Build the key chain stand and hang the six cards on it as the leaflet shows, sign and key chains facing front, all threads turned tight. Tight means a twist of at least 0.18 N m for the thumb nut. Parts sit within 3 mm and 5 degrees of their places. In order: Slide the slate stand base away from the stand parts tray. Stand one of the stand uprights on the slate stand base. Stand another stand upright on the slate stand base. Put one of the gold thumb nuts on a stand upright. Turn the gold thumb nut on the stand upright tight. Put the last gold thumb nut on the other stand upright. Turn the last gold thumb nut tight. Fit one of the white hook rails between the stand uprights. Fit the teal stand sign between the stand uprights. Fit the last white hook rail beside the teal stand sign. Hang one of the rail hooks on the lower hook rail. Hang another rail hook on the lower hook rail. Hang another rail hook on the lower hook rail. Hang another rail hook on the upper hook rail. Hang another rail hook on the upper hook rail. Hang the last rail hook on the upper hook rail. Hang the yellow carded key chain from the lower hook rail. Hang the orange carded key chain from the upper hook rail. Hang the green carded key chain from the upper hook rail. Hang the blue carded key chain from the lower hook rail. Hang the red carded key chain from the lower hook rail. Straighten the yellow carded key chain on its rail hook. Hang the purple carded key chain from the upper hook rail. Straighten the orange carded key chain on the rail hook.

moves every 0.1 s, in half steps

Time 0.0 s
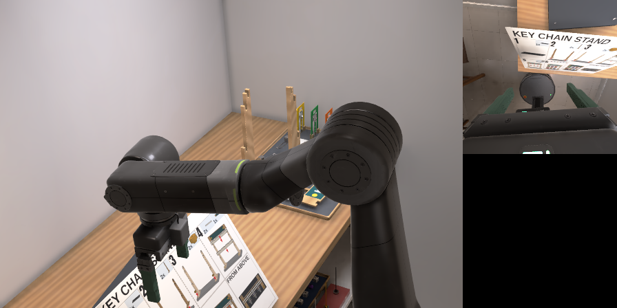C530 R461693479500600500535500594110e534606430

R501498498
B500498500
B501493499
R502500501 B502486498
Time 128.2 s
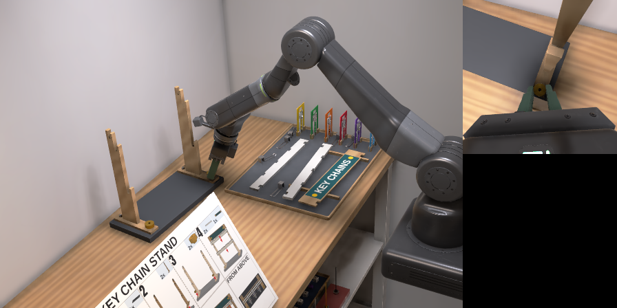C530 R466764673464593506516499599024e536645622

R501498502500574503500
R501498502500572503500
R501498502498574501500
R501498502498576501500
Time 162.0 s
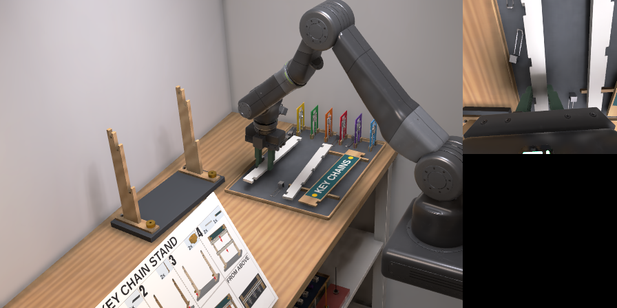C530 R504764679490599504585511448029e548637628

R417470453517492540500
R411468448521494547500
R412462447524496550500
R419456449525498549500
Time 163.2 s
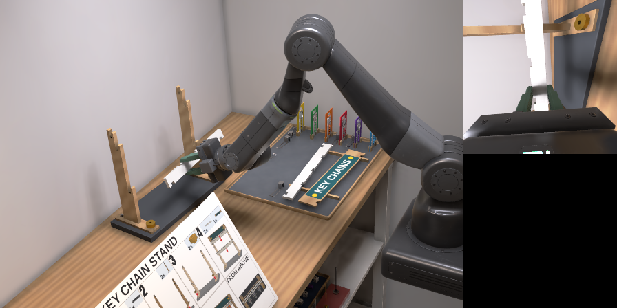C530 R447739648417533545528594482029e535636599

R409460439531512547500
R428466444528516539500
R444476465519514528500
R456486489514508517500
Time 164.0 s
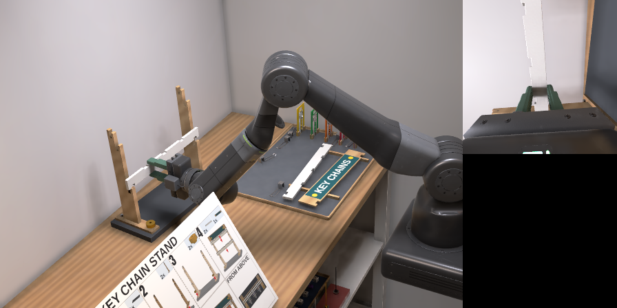C530 R428733640418500558501600500029e520652589

hold
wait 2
R498500501
R497502502500500500500
R495506504499502498500
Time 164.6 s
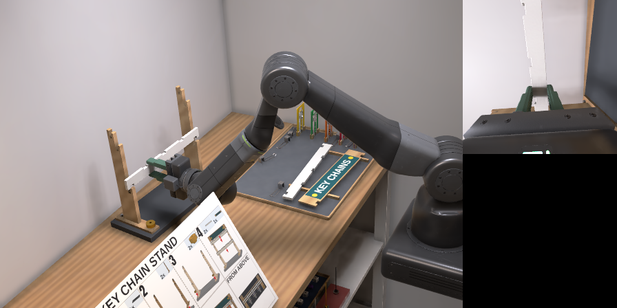C530 R428733640419500559501600500029e520652589

R495510504499502498500
R498514504499502498500
R500516503499500498500
R501514502
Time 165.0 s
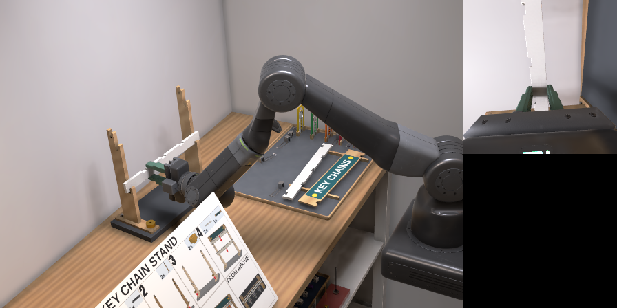C530 R427737641420502560502600499029e519654589

R501514502
R501514502
R500514500
R502510499
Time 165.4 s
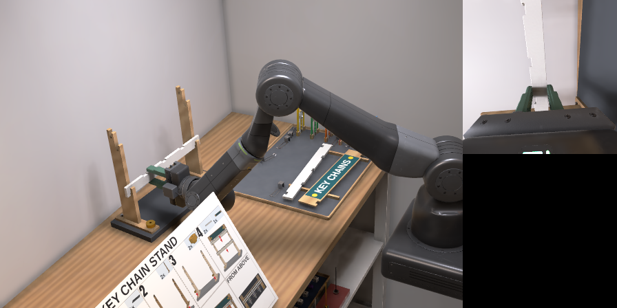C530 R427740641420502560502600499029e517657589

R503504500
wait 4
R501500502
hold
hold
R501500502500500500512
hold
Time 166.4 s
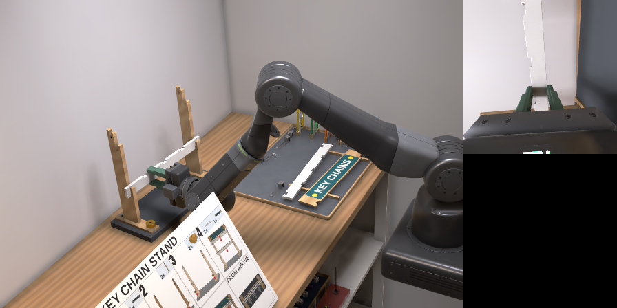C530 R427741641420502560501600499029e517657589

hold
hold
hold
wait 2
R517496492
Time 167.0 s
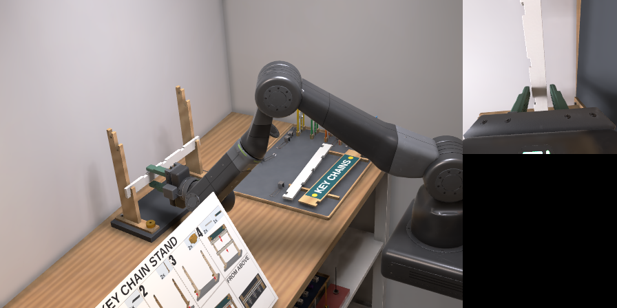C530 R427741641420502560502600499041e517658589

R533498484499498498527
R549498487493490491500
R564502501485482481500
R588512515477478470500
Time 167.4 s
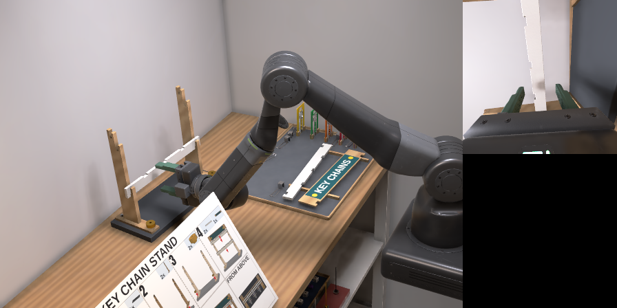C530 R434741639417508556507600496064e522650590

R609522522471476459500
R630528523469480453500
R646534520469486451500
R650534519473492450500
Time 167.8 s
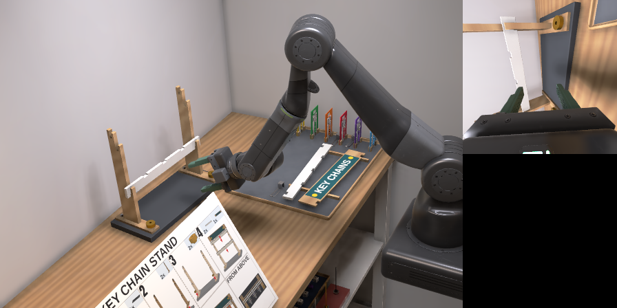C530 R458746643418543538537590479068e537633599

R647530522478498449500
R641526524482502451500
R638526527483504452500
R635526529483506455500
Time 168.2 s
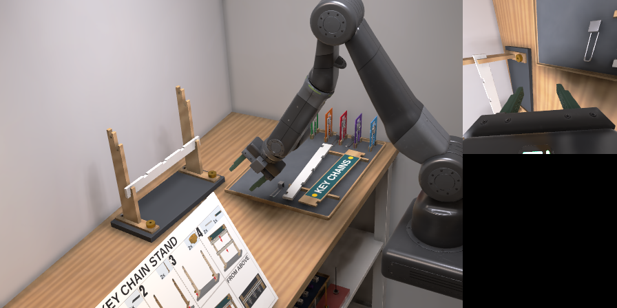C530 R493753648442577527569564465068e552623604

R633526530481506456500
R633526530478508456500
R634526532477510455500
R636520528477510455500
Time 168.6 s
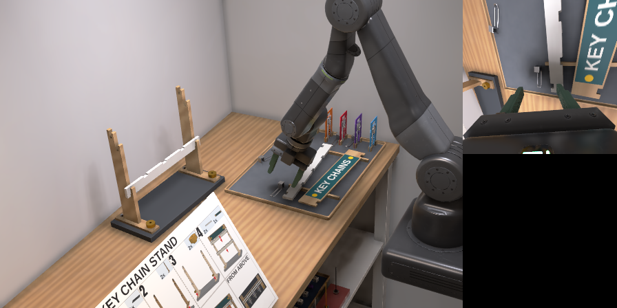C530 R521759653471594515582533453068e561620611

R634514522477510457500
R614514515479510463500
R586516509483508472500
R545512505492504483500
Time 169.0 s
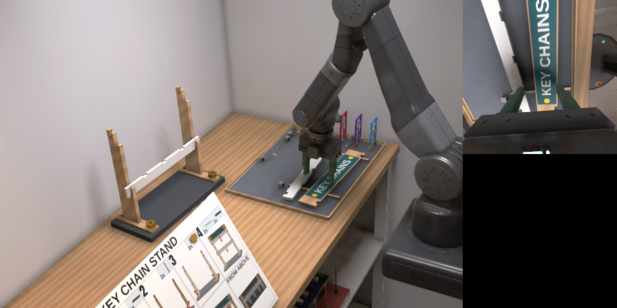C530 R545762657497600501583503445068e565620619

R514504502
hold
R499500498
hold
